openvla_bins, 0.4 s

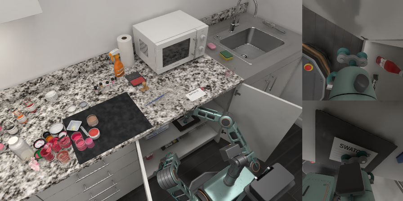R 293 165 1736, -1 67 74, 35 -69 63, 0. L 53 557 1514, -27 73 63, -47 -67 58, 40. Camera 1921, -5 -69 -72

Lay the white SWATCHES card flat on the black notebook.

128 128 128 128 128 128 255 128 128 128 128 128 128 255
